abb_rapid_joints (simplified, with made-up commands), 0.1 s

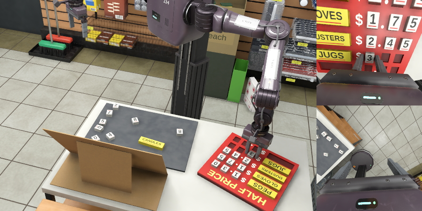R joints -39 143 52 106 -77 36 150, 463 -201 331, 0 0 -100, 0 -100 0, 110. L joints 82 116 -114 87 -58 5 -104, 155 653 32, 0 0 -100, 23 -97 0, 34. Torso joints 774. Base. Camera 1156 1171 1084, -52 -59 -62, -77 63 5
T_ROB_R: MoveAbsJ [-38.8,142.8,52.4,106.3,-76.9,36.4,150.0], v10, fine, tool0;
T_ROB_R: g_MoveTo 110.0;
T_ROB_L: MoveAbsJ [81.5,115.7,-114.1,87.3,-58.4,5.1,-104.3], v10, fine, tool0;
T_ROB_L: g_MoveTo 34.5;
Set_torso [774.4];
Set_base [0.0,0.0,0.0];

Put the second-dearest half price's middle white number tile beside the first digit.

T_ROB_R: MoveAbsJ [-38.8,142.7,52.4,106.4,-76.9,36.4,149.9], v10, fine, tool0;
T_ROB_L: MoveAbsJ [81.4,116.0,-113.5,87.8,-58.9,4.9,-104.2], v30, fine, tool0;
T_ROB_L: g_MoveTo 39.9;
